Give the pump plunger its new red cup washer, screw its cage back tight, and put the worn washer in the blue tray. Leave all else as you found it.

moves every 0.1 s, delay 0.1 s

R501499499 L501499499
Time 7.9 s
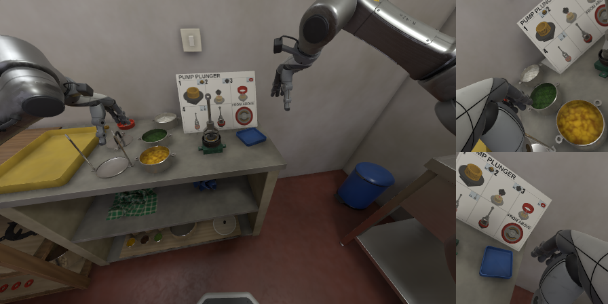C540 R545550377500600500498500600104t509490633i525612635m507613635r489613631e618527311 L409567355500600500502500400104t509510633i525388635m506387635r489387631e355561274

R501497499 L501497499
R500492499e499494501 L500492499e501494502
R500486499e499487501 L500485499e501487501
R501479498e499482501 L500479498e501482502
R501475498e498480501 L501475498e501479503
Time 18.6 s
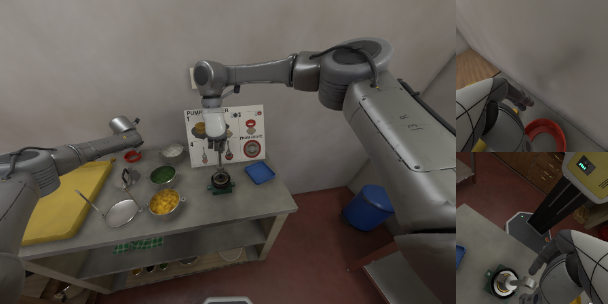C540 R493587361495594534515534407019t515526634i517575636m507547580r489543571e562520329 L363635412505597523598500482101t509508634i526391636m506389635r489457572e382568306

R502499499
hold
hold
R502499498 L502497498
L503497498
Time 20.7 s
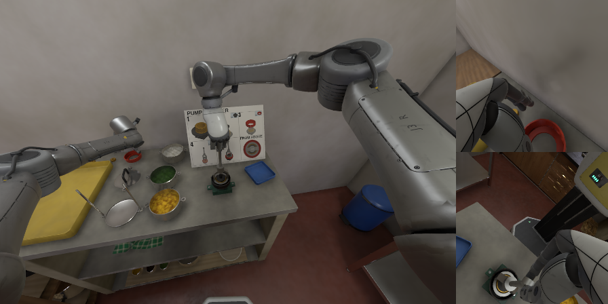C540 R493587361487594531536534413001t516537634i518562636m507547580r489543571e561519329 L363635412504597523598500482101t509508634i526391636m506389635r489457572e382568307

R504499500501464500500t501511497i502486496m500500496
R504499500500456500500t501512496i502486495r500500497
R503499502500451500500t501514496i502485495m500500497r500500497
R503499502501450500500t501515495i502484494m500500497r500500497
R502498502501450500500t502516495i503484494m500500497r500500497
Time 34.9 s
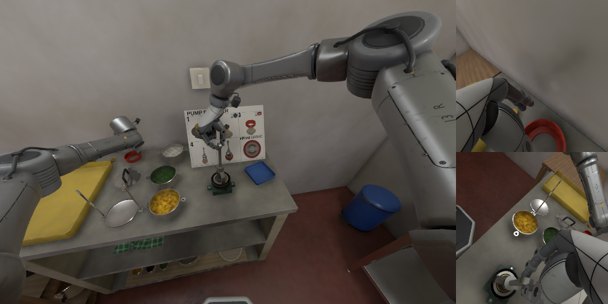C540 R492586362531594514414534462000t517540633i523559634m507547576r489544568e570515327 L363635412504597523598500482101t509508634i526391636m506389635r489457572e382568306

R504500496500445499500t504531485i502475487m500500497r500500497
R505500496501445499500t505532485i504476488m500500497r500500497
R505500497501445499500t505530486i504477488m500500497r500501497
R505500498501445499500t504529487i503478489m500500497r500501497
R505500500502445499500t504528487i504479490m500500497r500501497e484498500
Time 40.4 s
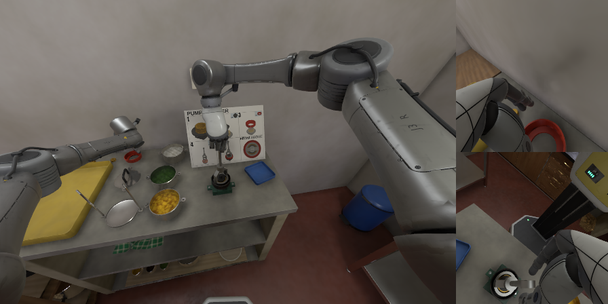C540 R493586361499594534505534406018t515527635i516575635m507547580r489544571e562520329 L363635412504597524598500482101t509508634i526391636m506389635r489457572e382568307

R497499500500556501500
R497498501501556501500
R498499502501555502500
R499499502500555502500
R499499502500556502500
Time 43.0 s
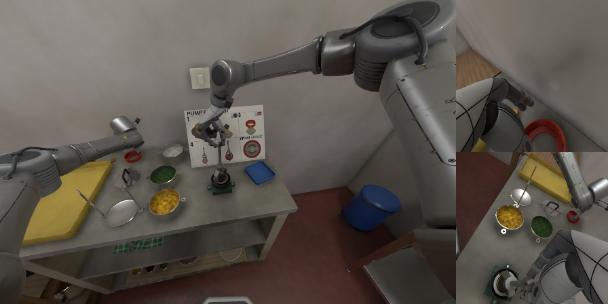C540 R492586362534594505407534490004t516536635i517565636m507547580r489544571e571511325 L363635412504597524598500482101t509508634i526391636m506389635r489457572e382568307

R502499495499448500500t504532486i505473487r500500497e488521510
R502499495499446499500t504533484i506470485m500500496r500500497
R503499495500446499500t503531485i505472486m500500497r500500497
R504500495500446499500t504531485i504477489m500500497r500500497
R505500497500446499500t503532485m500500497r500500497
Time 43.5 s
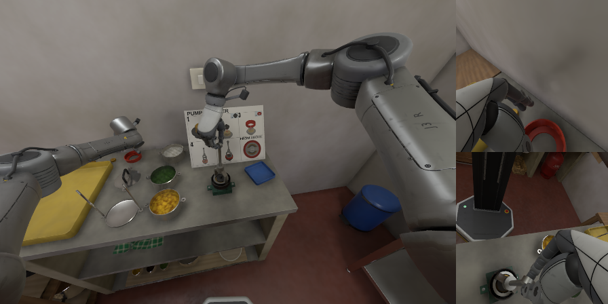C540 R493586361514594531460534415000t517540633i518559633m507547575r489544566e566519329 L363635412504597524598500482101t509508634i526391636m506389635r489457572e382568307

R505500498501446499500t504531485m500500497r500501497
R505500499501446499500t504531485m500500497r500501497
R505500499501445498500t504531485m500500497r500501497
R504500500502446499500t504531485m500500497
R504501502502446499500t504531485m500500497r500501498e493494498
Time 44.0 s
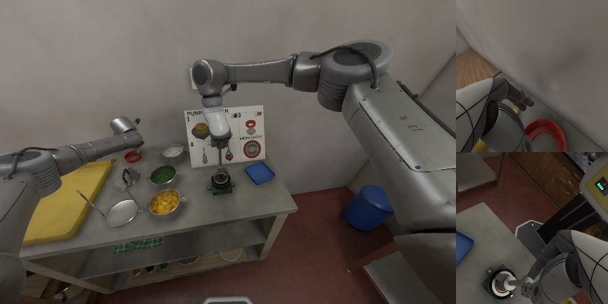C540 R493586361480594527553534422000t517540634i518559633m507547570r489545562e562520329 L363635412504597523598500482101t509508634i526391636m506389635r489457572e382568307

R504500502502446499500t504531485m500501498e496494498
R504500502502446500500t504532485m500501498r500501499e501494498
R503500503501446500500t504532485
R501500503501446499500t504532485
R500500502502446497500t504532485
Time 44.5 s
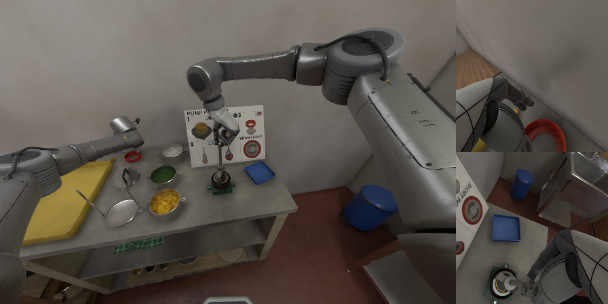C540 R494585362467594497594533506000t517540634i518559633m507549568r489546560e563516328 L363635413504597523598500482101t509508634i526391636m506389635r489457572e382568307

R499500501504446495500t504531485
R498500501505446493500t504531485
R498499500508447492500t504531485
R498499499511447493500t504531485e514488494
R499499498512447496500t504530485
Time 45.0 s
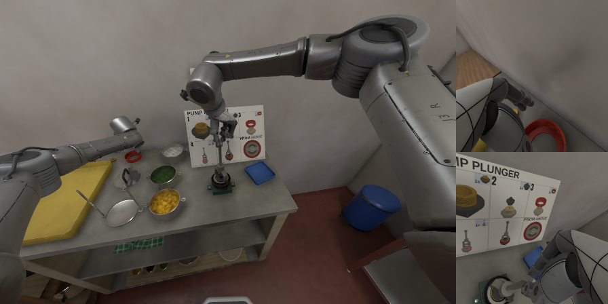C540 R493585362493599486546516587000t517542633i518559633m507549567r489546560e568510325 L363635412504597523598500482101t509508634i526391636m506389635r489457572e382568307

R500499497512447498500t503529486
R501499497512447500500t503528486
R501498497510449502500t503528486
R501498498506456503500t503528486
R501498499503466503500t503528487
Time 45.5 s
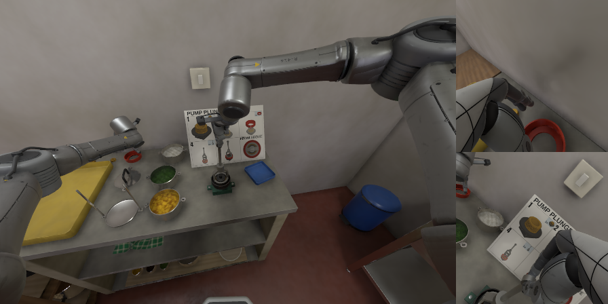C540 R493586362500600502454498589000t518544633i518559633m507549567r489546560e588514322 L363635413504597523598500482101t509508634i526391636m506389635r489457572e382568307

R500498499501477503500t503527487
R500497499500486502500t503527487
R501495498500493501500t503527486e505503499
R501493498t503527486
R500490498t503527486
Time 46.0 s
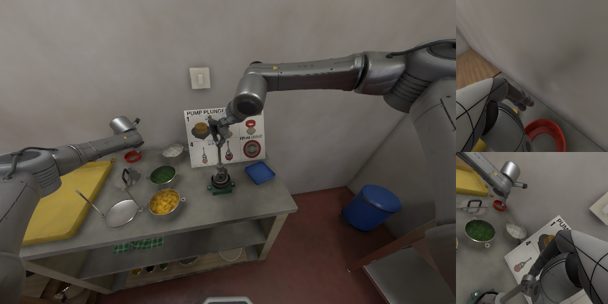C540 R493585362498600503434497575000t518544632i518559633m507549567r489546560e594518321 L363635412504597523598500482101t509508634i526391636m506389635r489457572e382568306

R501490499t503527487
R501492499t503527487
R501495499t503527487i505476488
Rt503527487
Rt503527486
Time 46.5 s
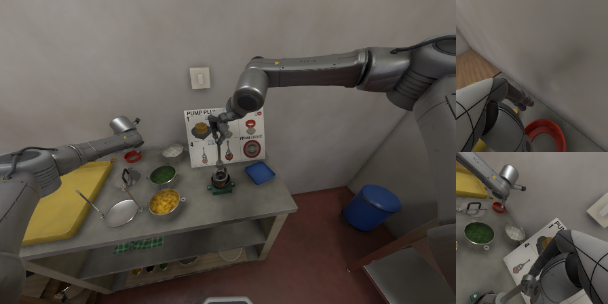C540 R493582362498600503434497575000t518544632i518559633m507549567r489546560e594517321 L363635412504597523598500482101t509508634i526391636m506389635r489457572e382568306

R501496498t503527486
R501489498t503527487
R502481498t503527487
R504473497t503527487
R507470496t503527486
R512480493t503527486
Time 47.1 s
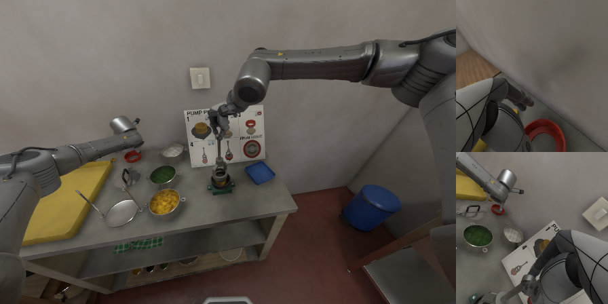C540 R494574362498600503434496575000t518544633i518559633m507549567r489546560e596513319 L363635412504597523598500482101t509508634i526391636m506389635r489457572e382568306

R518492491t503527486
R524498489t503527486
R529498487t503527487
R533498485t503527487e528501483
R535498484t503527487e531501480
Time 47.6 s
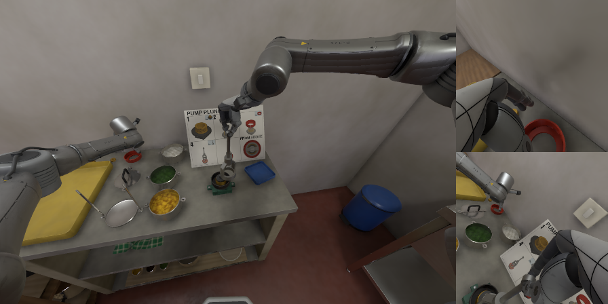C540 R506571357497600503434496575000t518544632i518559633m507549567r489546560e609513311 L363635412504597523598500482101t509508634i526391636m506389635r489457572e382568306

R533501484t503527487e528504481
R530506486t503527487e525507483
R525514489t503527487e520508487
R519521491t503527487
R512531494t503527487
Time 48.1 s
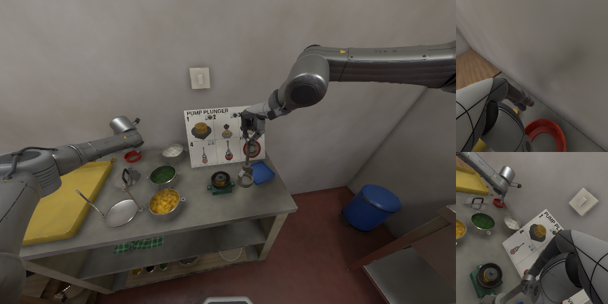C540 R521576350497600503434496575000t518544632i518559633m507549567r489546560e622516302 L363635413504597523598500482101t509508634i526391636m506389635r489457572e382568307

R507539496t503527487
R504537497t503527487
R501528498t503527487
R500518498t503527487
R500510498t503527487
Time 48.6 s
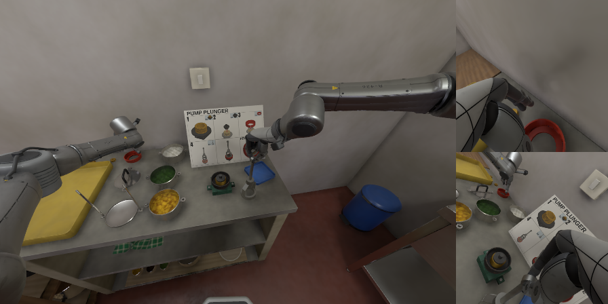C540 R524595349498600502434497575000t518543632i518559633m507549567r489546560e623524305 L363635412504597523598500482101t509508634i526391636m506389635r489457572e382568307

R501504498t503527487
Rt503527487
Rt503527487
R500499499t503527487
R500500499t501519491i503483492
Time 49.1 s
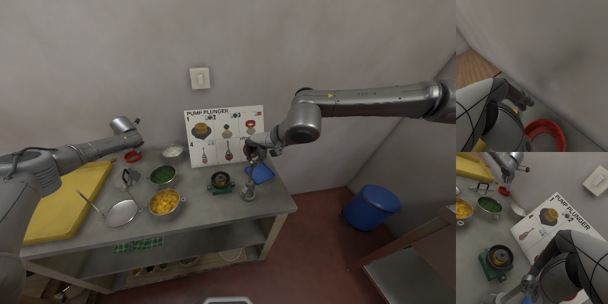C540 R524597349498600503434496575000t518543632i518559633m507549567r489546560e623525305 L363635413504597523598500482101t509508634i526391636m506389635r489457572e382568307

Rt500507498i501494498
Rt500499500i500501500
hold
Rt500499500
Ri500500499
Rt500497500i500502500
Rt498490500i499508501m500499503r500499503
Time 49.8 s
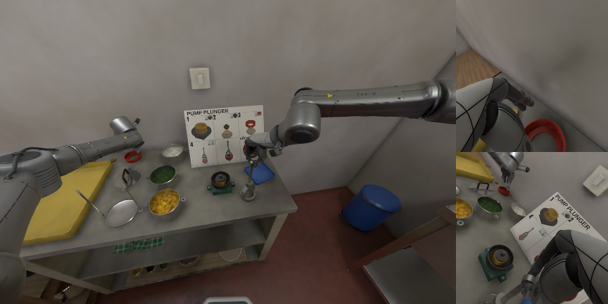C540 R524597349498600503434497575000t517541633i517563633m507549567r489546560e623525306 L363635413504597523598500482101t509508634i526391636m506389635r489457572e382568307

Rt498486501i499515502m500499505r500498506
R500498498t499494501i499509501r500497507
R500490499t499496501i499505501m499499507r500499506
R498481498t499495500i500504500m499500507r500500505
R483485491500505500500t499491500i500507500m500500506r500500503e484487510
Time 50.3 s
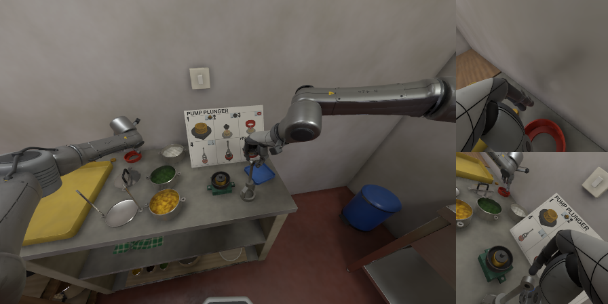C540 R524593349498600503434497575017t515528634i516577636m507547577r489544569e623523305 L363635413504597523598500482101t509508634i526391636m506389635r489457572e382568307

R465497484500511500500t498490500i500509500r500500502e464488526
R455514489500514499500t498489500i500510500m500500502e449497537
R453527499499516499500t498489500i500511500e440509541
R458534512499516499500t498489500i500511500e441521538
R466538522500516499500t498489500i500511500e447529532
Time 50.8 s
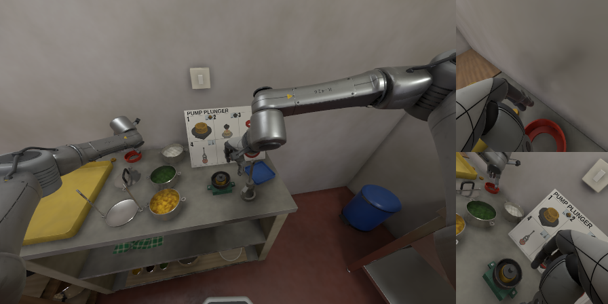C540 R502602347499600501456499590042t512511634i516593636m507547580r489544571e597524323 L363635413504597524598500482101t509508634i526391636m506389635r489457572e382568307

R476541528500516500500t498489500i500510500e456532524
R484543531500516500500t498489500i500510500
R491545526501513500500t498490499i500510499
R496544517501510500500t499492500i500507499
R499536508501506500500
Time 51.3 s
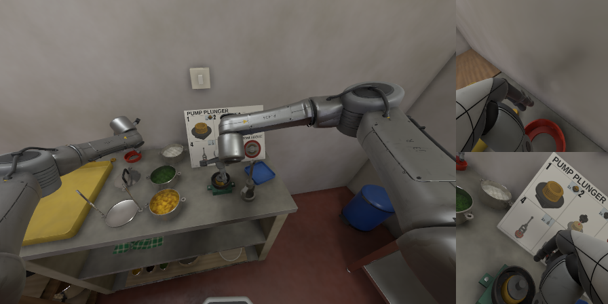C540 R493626361500600499480501598068t509494634i516610635m507547580r489544571e579541331 L363635412504597524598500482101t509508634i526391636m506389635r489457572e382568307

R501525502i500500501
R502519499
R502516499
R501509499
R501502499
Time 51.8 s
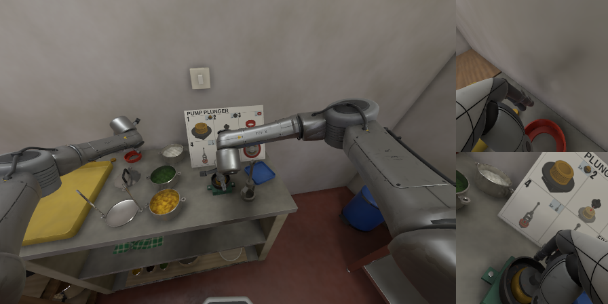C540 R493637362500600500482500598069t509492634i516608636m507547580r489544571e577548332 L363635412504597523598500482101t509508634i526391636m506389635r489457572e382568307

hold
R501500499
Rt500501500i500501500
Rt501504500i500498500
Rt501507500i500494500
Rt501509500i500491500
Rt500503500i500497500
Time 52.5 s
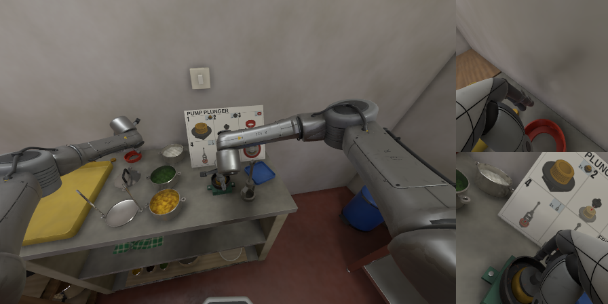C540 R493637362500600500482500598058t510500634i516602636m507547580r489544571e577548332 L363635412504597523598500482101t509508634i526391636m506389635r489457572e382568307

Rt500512501i500488501m500500499r500500498
Rt501525500i502475501m500500497r500500497
Rt501536498i502464498m500500497r500500497
Rt501535498m500500497r500500497
R501493499t502536497i502464497m500500497r500500497
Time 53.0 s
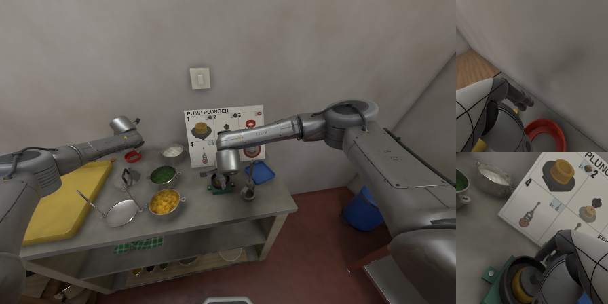C540 R493637362500600500482500598054t511502634i516599636m507547576r489544568e577548332 L363635412504597523598500482101t509508634i526391636m506389635r489457572e382568307

R501484499t501536497m500500497r500500497
R501474499t501536497m500500497r500500497
R502469499500502500500t501536497i502465497m500500497r500501497
R512471503500513500500t501536497m500500497r500501497
R523476508500527500500t501536497m500500497
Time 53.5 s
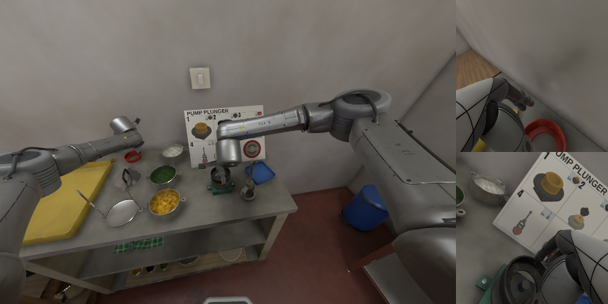C540 R495624363500600501490499600054t511503634i516599636m507547571r489545563e579540331 L363635412504597524598500482101t509508634i526391636m506389635r489457572e382568307

R530484512499535500500t501536497m500501497r500501498
R533492513499537500500t501536497
R535498514500538499500t501536497m500501498r500501499
R536500514500539499500t501536497r500501499
R536503513500539499500t501536497
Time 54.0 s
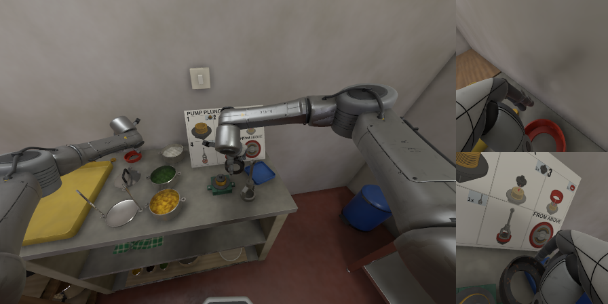C540 R513620371499600500556501583055t511503634i516599636m507548568r489546560e579540331 L363635412504597523598500482101t509508634i526391636m506389635r489457572e382568307

R536505513500538499500t501536497
R535507513500538499500t501536497
R535509513500539499500t501536497
R534512512500538499500t501536497e491510502
R532515512500538500500t501536497e490512502
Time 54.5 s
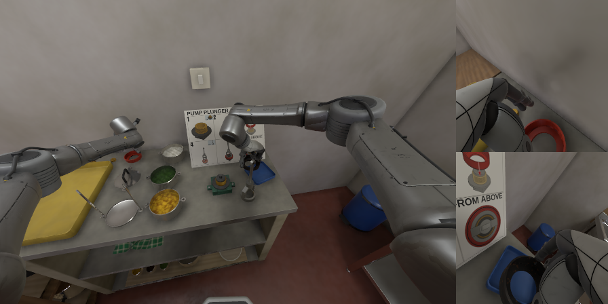C540 R531625378499600500597501524055t511503634i516599636m507548567r489546560e577546332 L363635412504597524598500482101t509508634i526391636m506389635r489457572e382568306

R528519510500537500500t501536497e486515503
R524524508500535499500t501536497e482520503
R514523505500525499500t501536497e485523501
R507521501500513500500t501536497
R503512499501505500500t501536497
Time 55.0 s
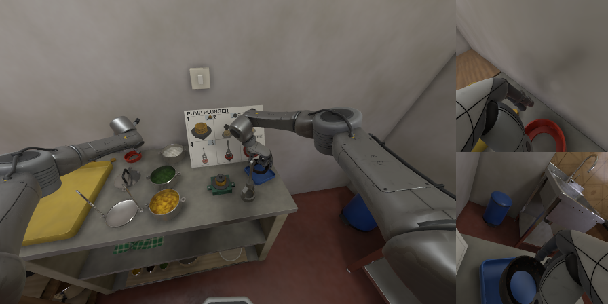C540 R541636382500600499595500470055t511503634i516599636m507548567r489546560e572555332 L363635412504597523598500482101t509508634i526391636m506389635r489457572e382568306

Rt501536497
Rt501536497
Rt501536497
Rt501536497
Rt501536497
Rt501536497
R500499500t501536497
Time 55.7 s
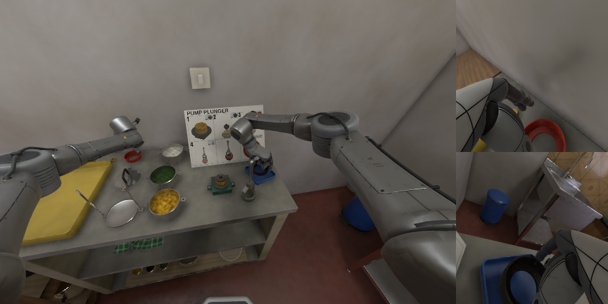C540 R541637382500600500595500469055t511503634i516599636m507548567r489546560e572556333 L363635412504597523598500482101t509508634i526391636m506389635r489457572e382568306

Rt501536497
Rt501536497
Rt501536497
Rt501536497
R502502498t501536497
R502509497t501536497
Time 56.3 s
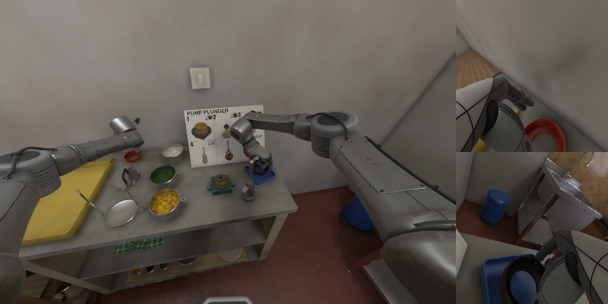C540 R541638383500600500595500470055t511503634i516599636m507548567r489546560e571556333 L363634412504597524598500482101t509508634i526391636m506389635r489457572e382568306

R502513497t501536497
R502511499t501536497
R502508499t500536497
R501507498t500536497
R501505498t500536497
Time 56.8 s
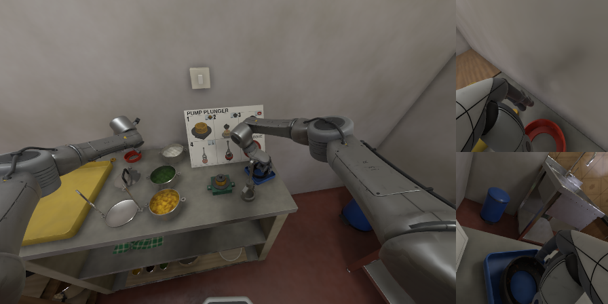C540 R541644382500600500595500469055t511503634i516599636m507548567r489546560e570560332 L363635412504597523598500482101t509508634i526391636m506389635r489457572e382568306

R501502499t500536497
Rt500536497
Rt500536496
Rt500536496
Rt499520500i501480500 L502503498
R501500499500501501500t500502500i500498500 L503511497e506506502
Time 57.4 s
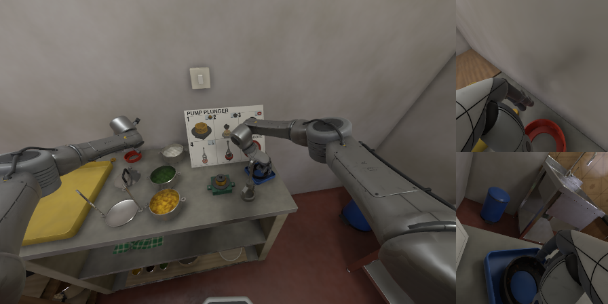C540 R542645382500600500595500470055t511502634i516599636m507548567r489546560e570561333 L363635412504597523598500482101t509508634i526391636m506389635r489457572e382569307

Rt500499500i500501500 L503516496501500500500e506509504
R501500499500500500500 L502516497e507511503
R501499499500499500500t500500501i500500501 L501515498
R501499499500500500500t500500501 L501512498
R501495499t499497500i500503500 L501506498
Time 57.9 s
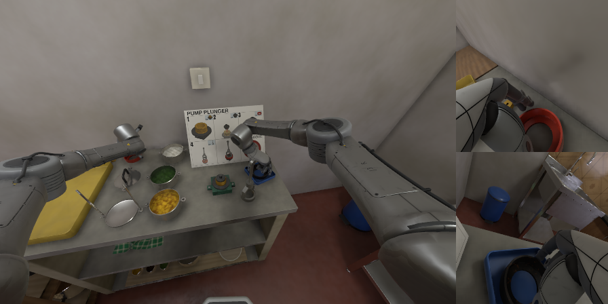C540 R542645382500600500595500469060t510500634i516602636m507548567r489546560e570561332 L364644412504597524598500482101t509508634i526391636m506389635r489457572e383573307

R501488498t499494499i500506499m500499506r500498505 L501501499
R501478498t499494499i500506499 L501499499
R501468498m500501508r500499507
R501461499t500499500m500500507r500499506
R501458499r500499505e499469500 Le506503505
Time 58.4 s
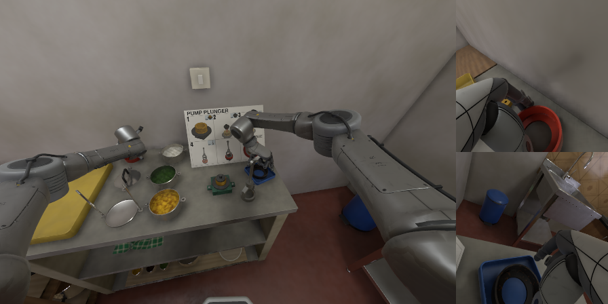C540 R541631382500600500595500469069t509493634i516609635m507548577r489544568e573552333 L364645412504597524598500482101t509508634i526391636m506389635r489457572e384574307

R501461499m500499503r500499503e496464499
R501469499e495474499
R501480499m500500501r500500501
hold
R501498499
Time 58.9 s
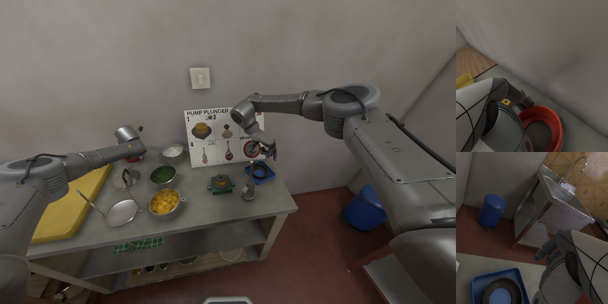C540 R542618382500600500595500469068t509493634i516609635m507547580r489543571e573540332 L364645412504597524598500482101t509508634i526391636m506389635r489457572e384574307

hold
R501499499
hold
hold
L501498497
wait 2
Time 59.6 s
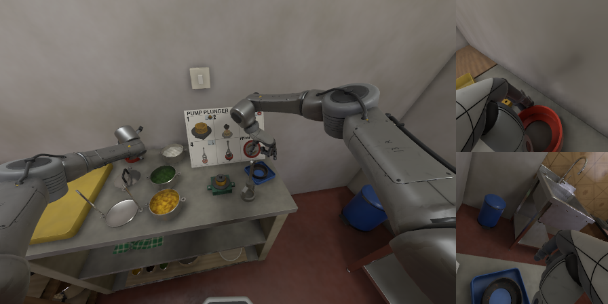C540 R542618382500600500595500469068t509493634i516609635m507547580r489543571e573540332 L364645411504597524598500482101t509508634i526391636m506389635r489457572e383573306

hold
Lt500499500i500499499m500503500
Lt501496500i500503499m500507500
Lt501493500i500506499m500509500
Lt501492500i500507499m500510500
Lt501495499i500503499m500505500
Lt500501499i500504500m501500500
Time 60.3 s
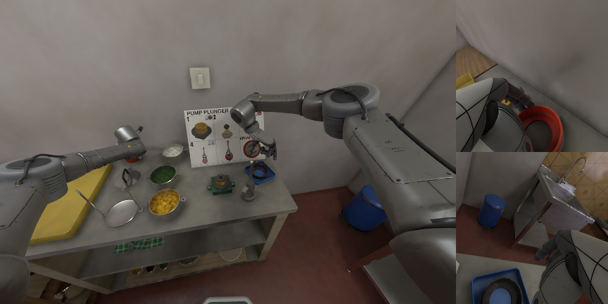C540 R542618382500600500595500469068t509493634i516609635m507547580r489543571e573540332 L364645411504597524598500482085t510500634i525399635m506400635r489457572e383573306

Lt500497501m500502500
Lt500482501i500508501m500509499r500500497
Lt502467500i499514501m500516499
Lt502463497i499517500m500518498r500500497
L501493499t502464497i498518500m500519498r500500497
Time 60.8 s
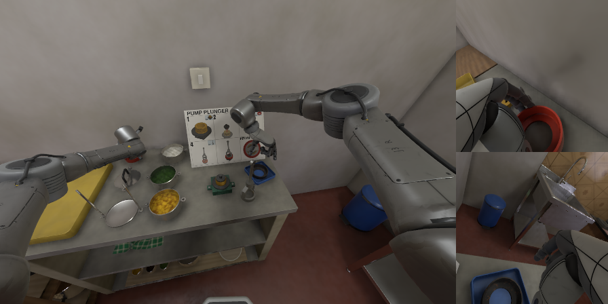C540 R542618382500600500595500469068t509493634i516609635m507547580r489543571e573540332 L364645411504597524598500482080t511498634i526401636m507401635r489457569e383573306

L501482498t502465497r500500497
L507469496500502500500t501465497r500500497
L518459491500506500500t501465497r500499497e485476493
L531459486500510500500t501465497r500499497e482474489
L542467482499513500500t501465497r500499497e485481489
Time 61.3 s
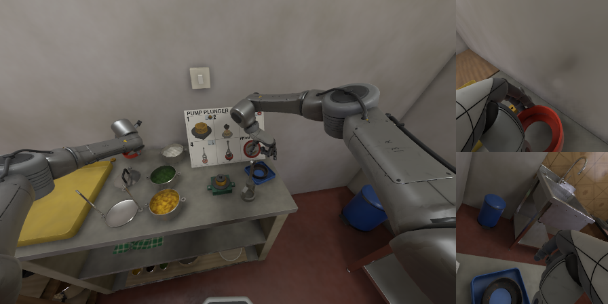C540 R542618382500600500595500469068t509493634i516609635m507547580r489543571e573540332 L369631409505597525597501477080t511498634i526402636m507401635r489456564e376563301

L550476480499515500500t501465497e488487489
L553483480499515499500t501465497r500499498e492490493
L554487479499515499500t501465497e495494495
L555489478499515499500t501465497r500498499e498496498
L556491477499516500500t501465497e501496502
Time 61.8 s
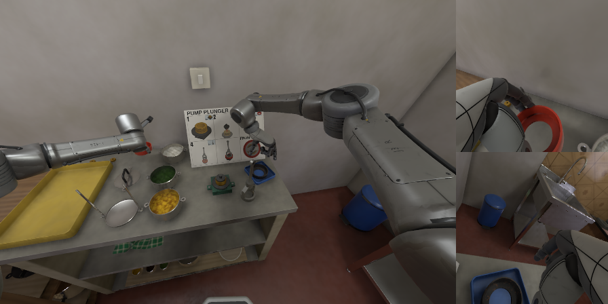C540 R542618382500600500595500469068t509493634i516609635m507547580r489543571e573540332 L396621399511597522587501451080t511498634i526402636m507401635r489455561e370558296

L556494477499516500500t501465497e503499504
L556495478499515499500t501465497e505501506
L556495479499515499500t501465497e508502509
L556497478499516499500t501465497e509502510
L556498478500516499500t501465497
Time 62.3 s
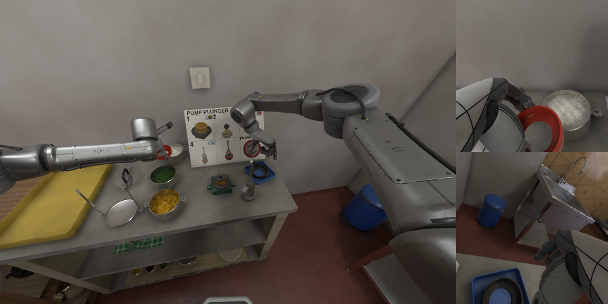C540 R541617382500600500595500469068t509493634i516609635m507547580r489543571e573540332 L427618387517597517570501429080t511498634i526402636m507401635r489453560e372557299

L556499477500515500500t501465497
L557499478499515500500t501465497
L557500478499515499500t501465497e519506517
L556501478500515499500t501465497e520505517
L555502478500515500500t501465497e521508517
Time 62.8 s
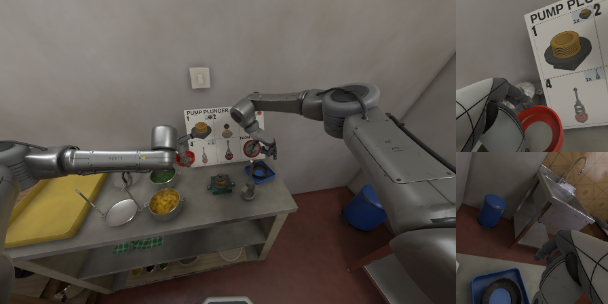C540 R541618382500600500595500469068t509493634i516609635m507547580r489543571e573540332 L457618375521597512547501412080t511498634i526402636m507401635r489453560e380561307

L555504478499515500500t501465497e524510518
L554505479500515500500t501465497e526509518
L553507479500515500500t501465497e528512517
L545511482500512499500t501465497i498517500e527514514
L529515488t501465497
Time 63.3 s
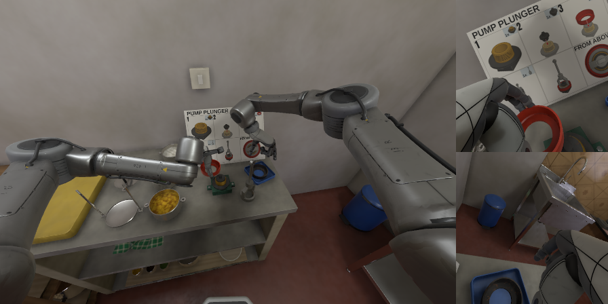C540 R541618382500600500595500469068t509493634i516609635m507547580r489543571e572540332 L487622364523597505520501402080t511498634i526402636m507401635r489453560e395567316

L514514493t501465497
Lt501465497
L500501499t501465497
Lt501465497m500518498
Lt501465497
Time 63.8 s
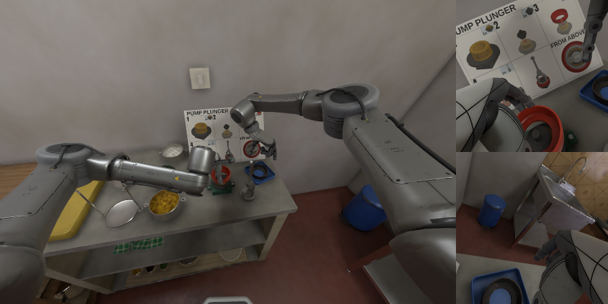C540 R541618382500600500595500469068t509493634i516609635m507547580r489543571e573540332 L493627362524597505518501402080t511498634i526402636m507401635r489453560e398570317

Lt501465497
Lt501465497
L500499500t501465497
Lt501465497
Lt501465497
L500499499t501465497
Lt501465497
L500500499t501465497
L499504499t501465497
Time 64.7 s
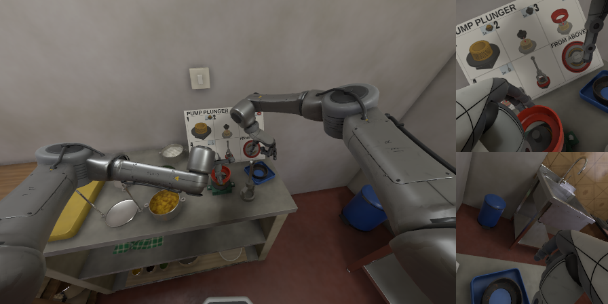C540 R541618382500600500595500469068t509493634i516609635m507547580r489543571e572540332 L492627362524597505518501402080t511498634i526401636m507401635r489453560e397570317

L498509499t501465497
L498511499t501465497
L500511499t501465497
L501511499t501465497
L500511498t501466497
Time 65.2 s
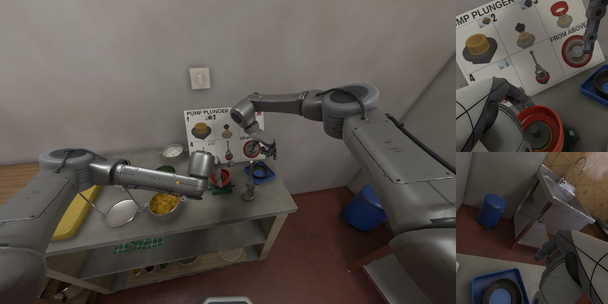C540 R541618382500600500595500469068t509493634i516609635m507547580r489543571e572540332 L492633362524597505518501402080t511498634i526401636m507401635r489453560e397575316

L499510498t501466497
L500507499t501466497
L500503499t501466498
Lt501467498i498516500
Lt500468498m500517498
